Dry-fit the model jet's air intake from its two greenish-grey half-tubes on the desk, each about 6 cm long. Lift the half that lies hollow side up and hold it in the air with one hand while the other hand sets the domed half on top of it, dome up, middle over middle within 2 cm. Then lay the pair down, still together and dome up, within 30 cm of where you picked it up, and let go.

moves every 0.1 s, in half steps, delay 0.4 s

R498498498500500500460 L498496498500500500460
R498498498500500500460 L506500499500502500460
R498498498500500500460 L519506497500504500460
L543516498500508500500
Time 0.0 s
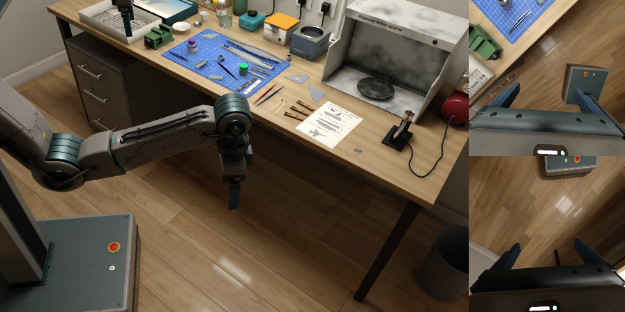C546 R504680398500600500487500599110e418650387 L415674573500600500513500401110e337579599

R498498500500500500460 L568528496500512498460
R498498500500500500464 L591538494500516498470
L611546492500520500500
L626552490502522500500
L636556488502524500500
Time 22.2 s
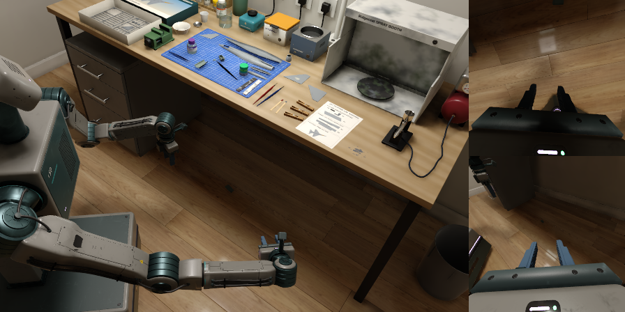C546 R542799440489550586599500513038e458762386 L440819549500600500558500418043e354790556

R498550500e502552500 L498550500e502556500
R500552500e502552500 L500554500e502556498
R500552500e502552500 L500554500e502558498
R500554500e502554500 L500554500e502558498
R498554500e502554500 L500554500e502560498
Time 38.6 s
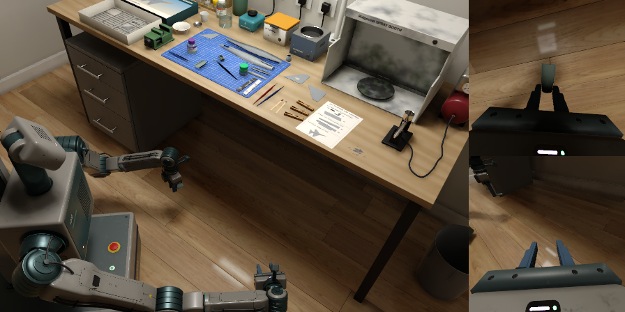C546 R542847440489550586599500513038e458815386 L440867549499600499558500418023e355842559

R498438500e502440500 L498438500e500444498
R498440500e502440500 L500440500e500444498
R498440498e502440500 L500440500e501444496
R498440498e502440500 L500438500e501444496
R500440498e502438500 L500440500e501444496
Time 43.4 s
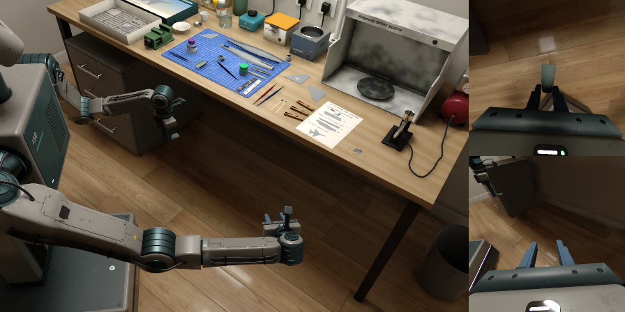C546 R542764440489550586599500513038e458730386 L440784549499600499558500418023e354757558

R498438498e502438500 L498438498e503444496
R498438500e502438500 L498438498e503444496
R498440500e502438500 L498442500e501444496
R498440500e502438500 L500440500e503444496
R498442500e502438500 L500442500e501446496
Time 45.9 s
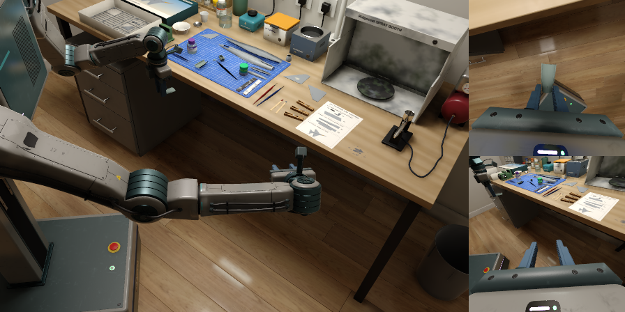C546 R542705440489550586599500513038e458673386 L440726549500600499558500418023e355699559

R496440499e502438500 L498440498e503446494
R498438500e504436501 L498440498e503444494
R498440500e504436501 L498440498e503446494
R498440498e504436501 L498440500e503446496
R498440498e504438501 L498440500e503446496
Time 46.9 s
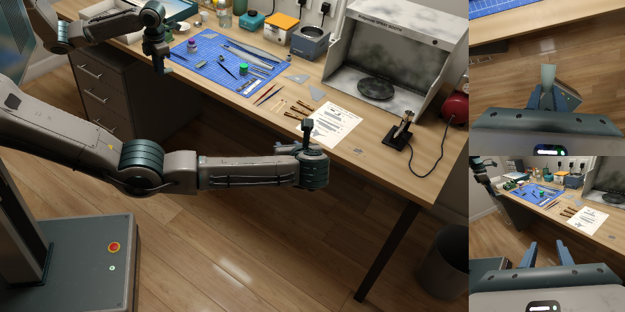C546 R542683440489550586599500513038e457650386 L440703549499600499558500418023e355677559

R498484500
hold
hold
hold
R496496499 L509498497500506498500
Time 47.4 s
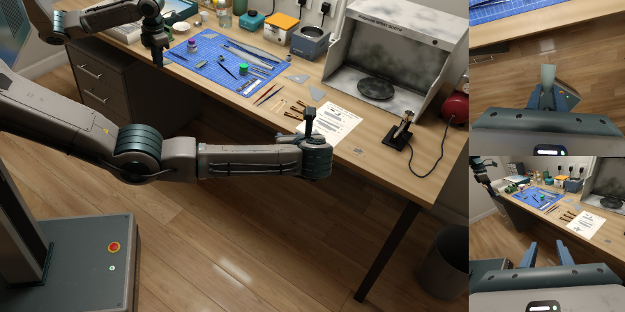C546 R542675440489550586599500513038e458641386 L440695549500600499558500418023e354668558

R496496501 L523502498500512498500
R495498507 L549512499501522496500
R492500513 L575518499499534494500
R491502519 L602526496499548492500
R488502522 L621528492499558492500
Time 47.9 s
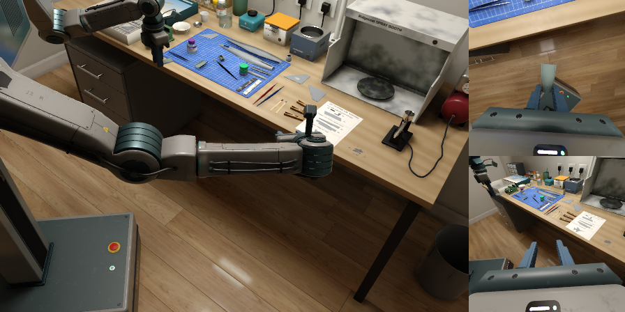C546 R542675440489550586599500513038e457640386 L441695549500600499557499418023e354667558

R485502528 L632528479499568492500
R482504533 L634526467499572494500
R478506541 L632520455499576494500
R475508546 L630514444499578494500
R474508552 L626506435501580494500
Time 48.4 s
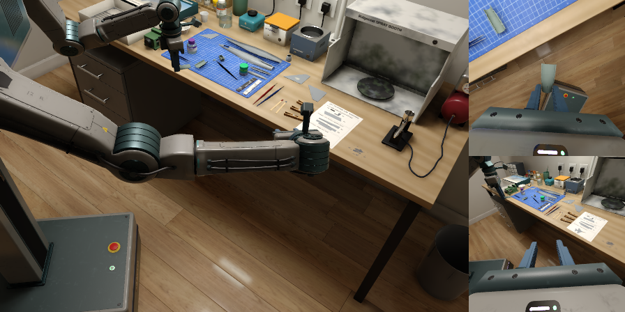C546 R541675443489550586599500513038e456642387 L458700549503600498532497405023e367672548

R474510552 L619500428501580496500
R474510556 L612494421503580496500
R474510554 L607488416503580496500
R474508554 L600482410503578496500
R472510552 L594476407504578499500
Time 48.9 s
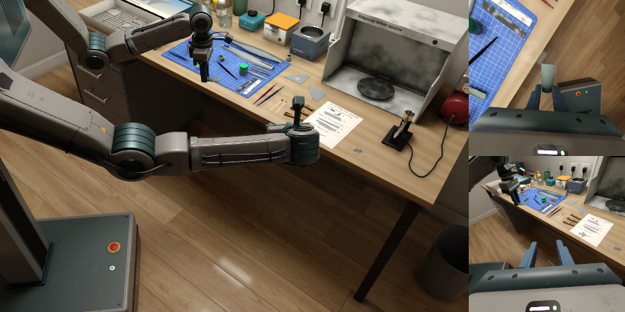C546 R537677452489550586599500513038e453646392 L484704540505600495480496402023e393674531

R475508548 L587470404504578499500
R478506545 L583466401504580499500
R481506537 L575460400504580499500
R482504533 L569458399504578499500
R485502526 L560458405506572499500
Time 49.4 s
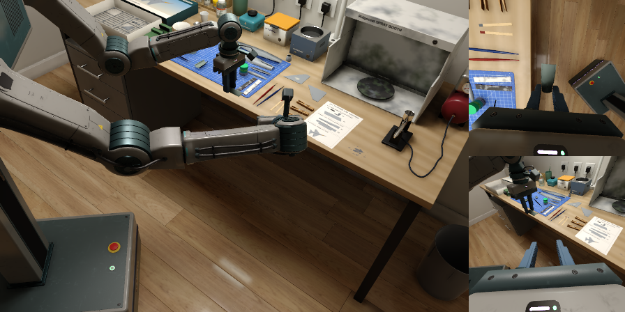C546 R532680463489550586599500513038e449649398 L505702523503600494433497426023e414667515

R488502520 L551460418506562499500
R491500515 L538468438504548499500
R494498511 L524476456502534498500
R495498507 L513486476
hold
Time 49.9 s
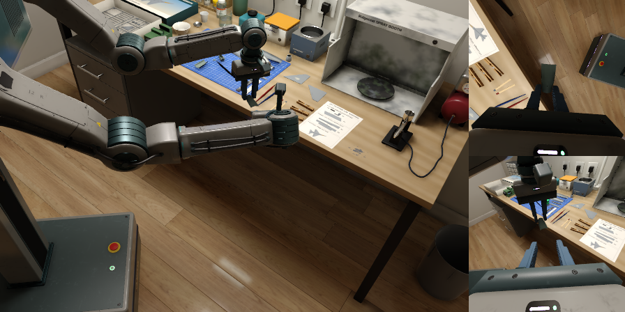C546 R529682470489550586599500513038e446651403 L520695504500600497405499470023e429656500

hold
hold
hold
hold
hold
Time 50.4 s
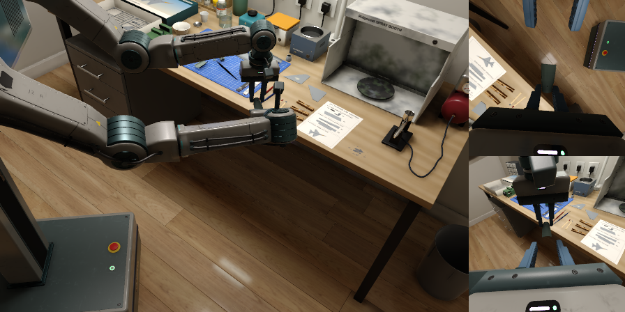C546 R528682472489550586599500513038e445652404 L525692497500600498401500489023e435650495

R498496500 L496498497
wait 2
R498504512500500500497
R495512528500500500496
R491524549498500500500
R489532561
R489532563
R490528555
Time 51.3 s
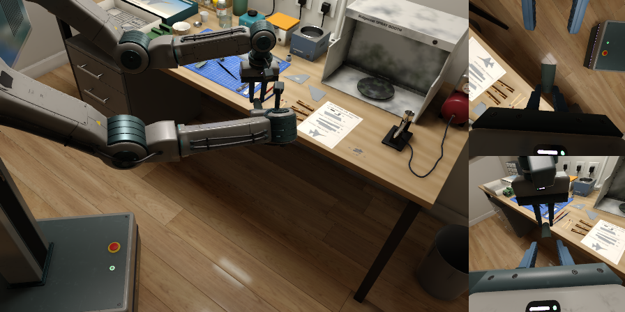C546 R528683473489550586599500513038e445651405 L525692497500600498401500489023e434650494

R491520541498500500500
R493512527
R495506515
hold
hold
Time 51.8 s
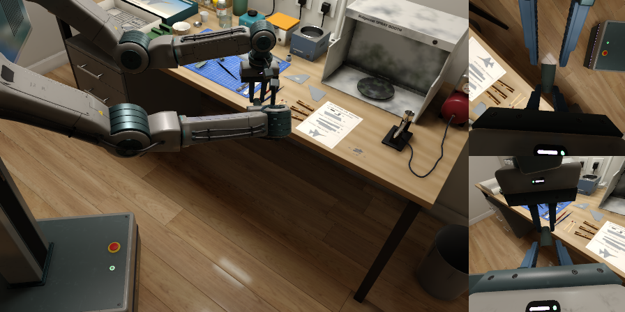C546 R527689484489551585599500513034e446648410 L525692497500600498401500489023e434650494

R496498499500500498497
R496498499500500498496
hold
R498496500500500500500
R498496500500500500497
hold
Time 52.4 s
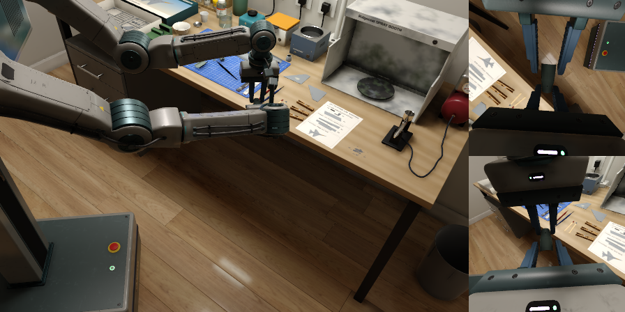C546 R526690487489551585599500513034e446647413 L525692497500600498401500489023e434650494

R496496497500500500497
hold
hold
hold
L498498502500502500516
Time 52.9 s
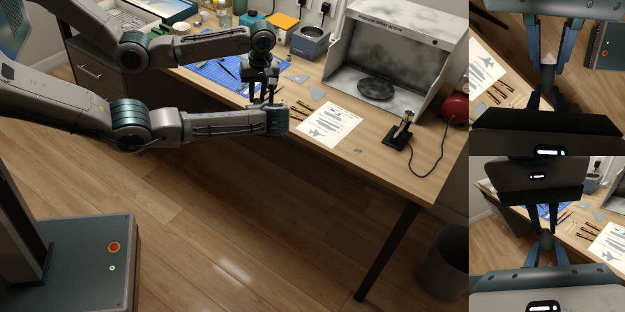C546 R526691487489551585599500513028e446647413 L525692497500600498401500489022e434650494

hold
hold
hold
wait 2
L498494498
R498496500 L498482502
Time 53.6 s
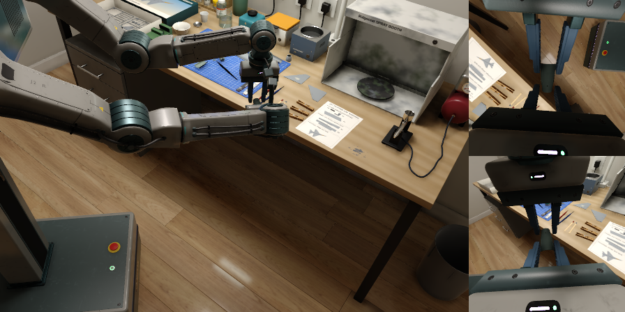C546 R526691487489551585599500513027e446647413 L525692497500600498401500490039e435650495

L496468509
L494452535
L488446567500500500504
L476458599500506500500
L464478620498512500500
L451502627498520500500
L444518630498526500500
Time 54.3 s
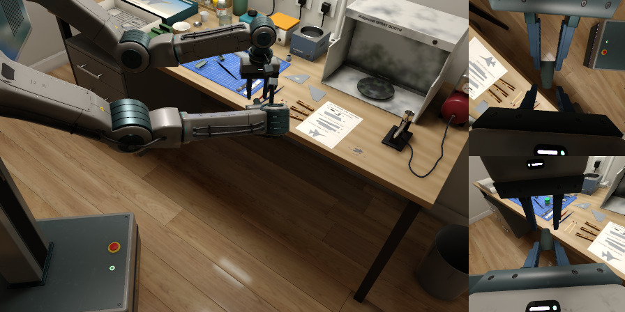C546 R526691486489551585599500513027e446647413 L524689499500600498401500490038e435650495

L440526629498528500500
L438530627498530500500
L438530627498530500500
L438530627498530502500
L438530627498530502500
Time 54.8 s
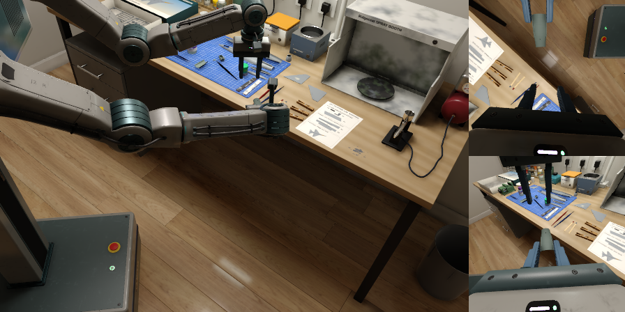C546 R526691487489551585599500513027e446647413 L518685520500600497400500498042e431654510

L438530627498530502500
L438530627498530500500
L438528627496530499500
L438530627496530501500
L439528625498530502500
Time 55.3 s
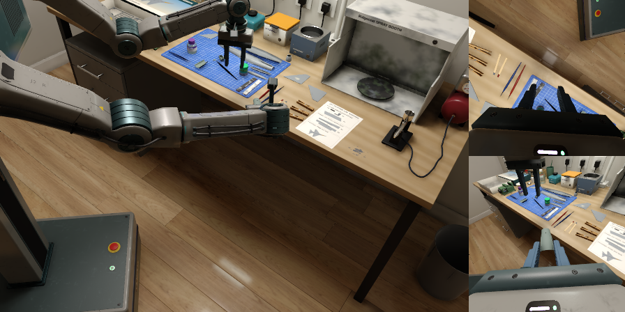C546 R526691487489551585599500513027e447647412 L506691546499600496402500519042e420658530

L439530625498530502500
L439530625498530500500
L439532623498528500500
L440536617498528500500
L448552596500522502500
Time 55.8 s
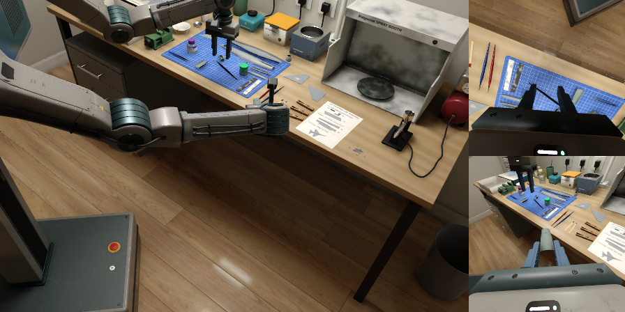C546 R526690487489551585599500513027e447647413 L494698571497600493408500539042e409657548

L459566570500518502500
L475566538
L485556516
L493534503
hold
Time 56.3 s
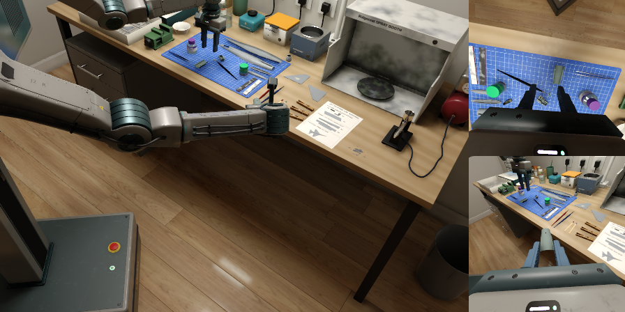C546 R526690487489552585599500513027e447647412 L482706595495600492417501556042e402652560

hold
hold
hold
hold
hold
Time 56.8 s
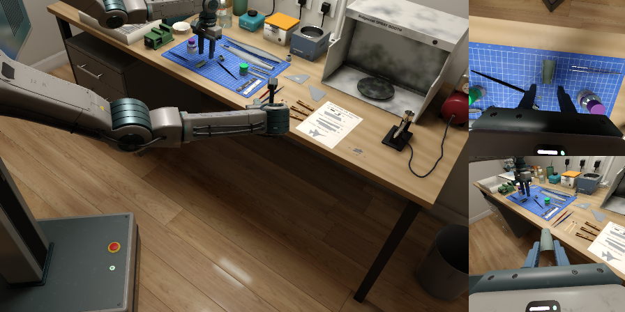C546 R526691487489551585599500513027e447647412 L479717600494600492420500560042e403652561

L499494496
R496496497
hold
L499496496
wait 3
L498506500500502498497
L500514500500504498496
L498526498
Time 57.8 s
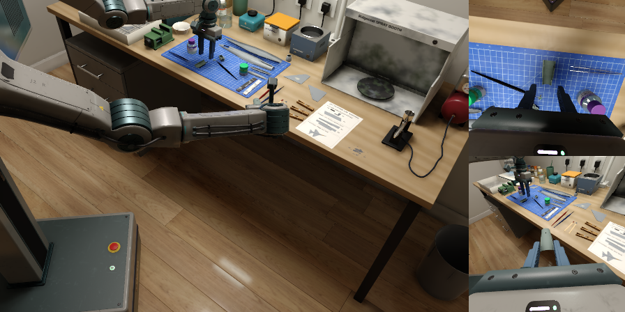C546 R526691487489551585599500513027e447647412 L479717600494600492420500560042e403652560

L499528496
L499526496502500500497
L499520496
hold
hold
hold
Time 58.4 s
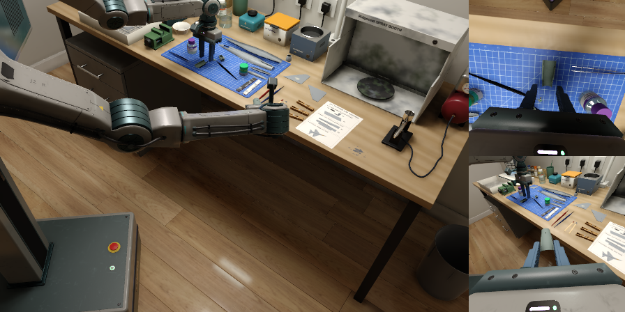C546 R526691487489551585599500513027e446647412 L479720600495600492421501561038e403652560

L498496500500500500497
hold
L498496498500500500497
hold
L496496497500500500497
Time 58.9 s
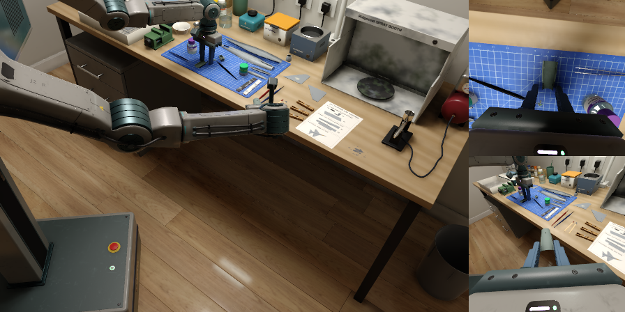C546 R526691487489551585599500513027e446647412 L479723600495600493421500561035e404653559

hold
L496496497500500500497
L498496498
L498496498500500500497
hold
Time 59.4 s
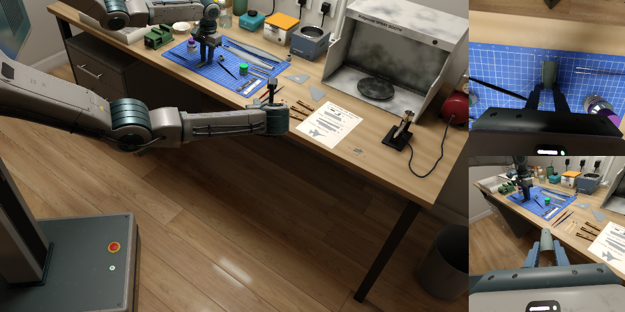C546 R526691487489551585599500513027e446647412 L479723600495600493421500561026e404653559

L498494498500500500497
L498488498
L498478498
L498464500
L498454500
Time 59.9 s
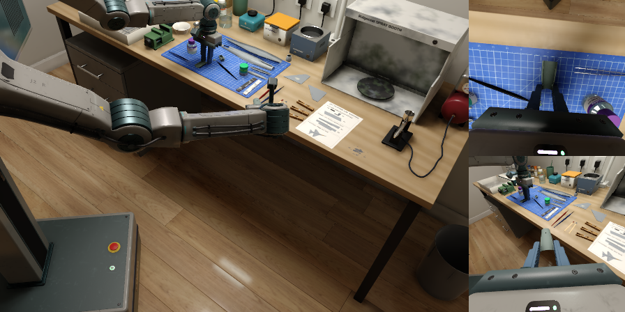C546 R526691487489551585599500513027e446647412 L479724600494600493421500561021e404653559

L498452498
L496460497
L496474497
hold
hold
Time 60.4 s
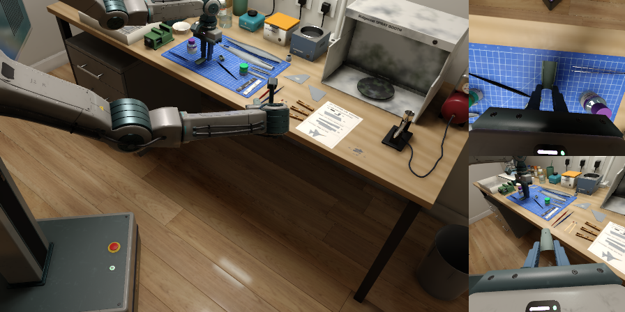C546 R526691487489551585599500513027e446647412 L479719600494600493421500561021e403652560

L498494498
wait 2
L499482496
L502470486500498498500
R497494495 L515460460500490498500
L531458428500482500500
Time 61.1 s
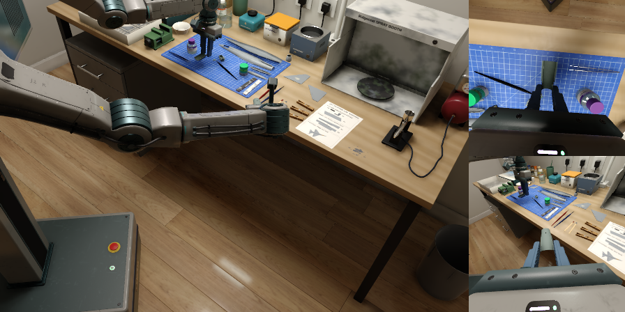C546 R526691487489551585599500513027e447647412 L479715600494600493421500561021e402652561

R497492493 L545462398500476500500
R499492494502502500500 L554466382500472500500
R499492492 L557472374500470500500
R499492492 L558474370500470500500
R497490491502500500500 L556474370500468500500
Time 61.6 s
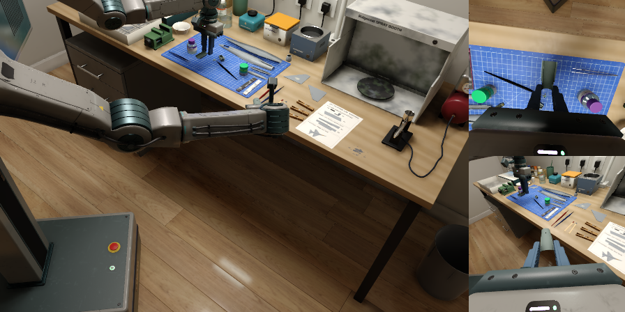C546 R526690487489552585599500513027e446647412 L481710595495600493418500558021e402653560

R497488491 L556474370500468500500
R498486489502502500500 L556474370500468500500
R500486490504502501500 L558474370500470500500
R500486490 L558474370500470500500
R500488490 L558474372500470500500
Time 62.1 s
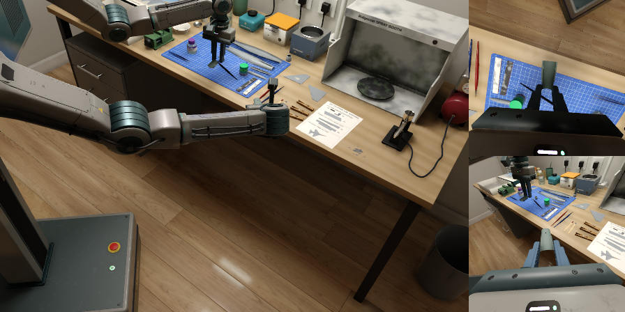C546 R526689486490551586599500512027e446648412 L493705572497600492409500541021e409658547

R498488489502502498500 L558474372500468500500
R497490491 L558474372500468500500
R497490493 L558474370500468500500
R497492493502500500500 L558474370500470500500
L555474376500470500500
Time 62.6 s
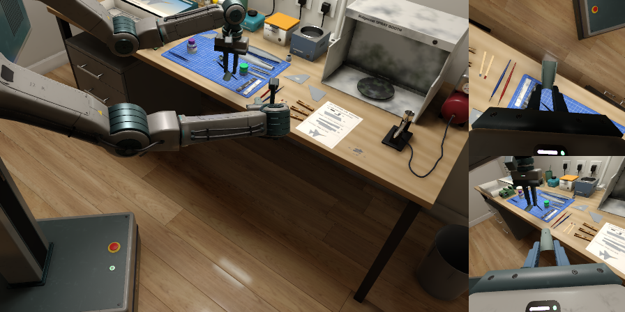C546 R527687484490549586599500511027e445649411 L505701546498600492402500520021e418660530

R499494496 L552476383500472498500
L541480406500478498500
R496492497 L529486432500484498500
R496494497 L515488462
hold
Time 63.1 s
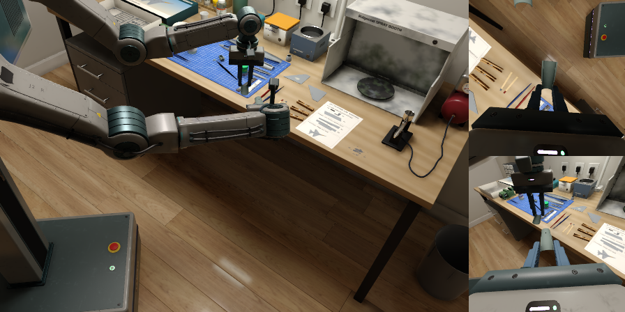C546 R527686483491548587599500511027e445650410 L517696522500600491400500498021e428656513

L499496494500498500500
hold
hold
hold
hold
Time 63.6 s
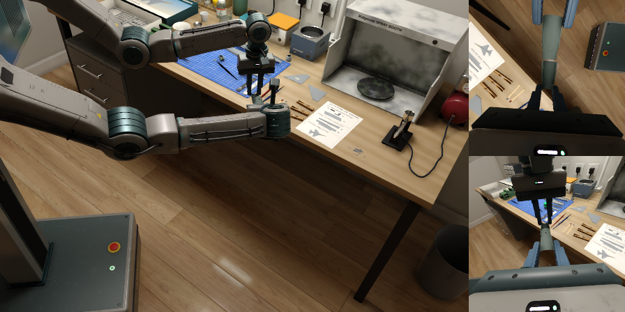C546 R527686482491548587599500511027e445650410 L523694508502600492401501487021e433652504

hold
hold
L498498502
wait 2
R494498511
R493500525
R490504545
R487506559500502500500
R488512555
R490516545
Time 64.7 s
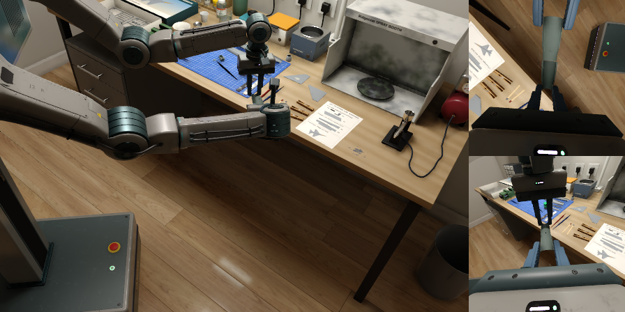C546 R527686483491548587599500511027e445650410 L523694508501600492401500487021e433652504

R493518525
R496514511
R498508502500500498500
R496502499500500498511
hold
